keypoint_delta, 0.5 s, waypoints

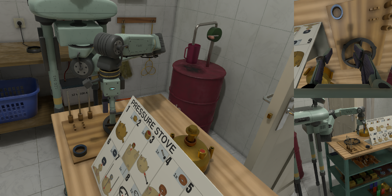R -99 418 618, 1 100 0, -32 0 95, 62. Base. Camera 563, 4 49 87, 100 -7 0

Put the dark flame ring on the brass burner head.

R401564439498500500498500500 B500500500
